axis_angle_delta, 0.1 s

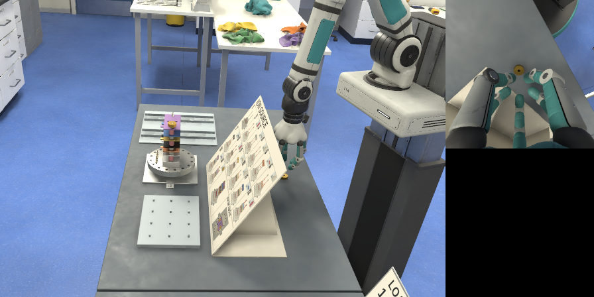R 390 10 70, -1 0 -100, 36 93 0, 34, tips 0 -25 147, 24 -8 146, 14 20 146, -15 20 146, -24 -8 146. Base. Camera 1068 1027 793, -35 -79 -50, -93 37 8

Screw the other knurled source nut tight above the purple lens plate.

position: 0.0 -0.2 -1.3; rotation: -0.28 -0.61 0.74 0.7; gripper: 3.4; thumb: 0.0 0.0 0.0; index: 0.0 0.0 0.0; middle: 0.0 0.0 0.0; ring: 0.1 0.1 0.0; little: 0.0 0.0 0.0
